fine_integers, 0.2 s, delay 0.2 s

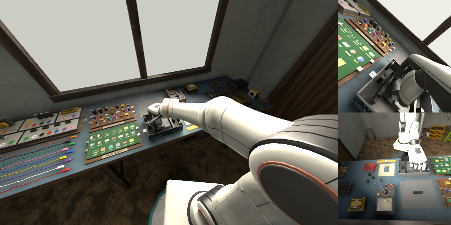R 490 291 22, 7 4 -100, 79 61 9, 0, tips 25 53 155, 26 81 157, 9 63 90, -14 59 80, -31 59 72. Base. Head 4 45. Camera 22 164 606, 70 5 -71, 8 -100 0
49020,29100,2152,13676,27756,1123,0,2483,5321,15461,2566,8103,15677,916,6286,9010,-1439,5896,8000,-3110,5930,7241,0,0,0,755,7941

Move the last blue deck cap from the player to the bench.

49093,29112,2929,13676,27726,1200,1,2794,7647,14051,3067,5814,14154,917,6416,8893,-1486,6075,7985,-3054,5927,7202,-9,0,2,768,7939
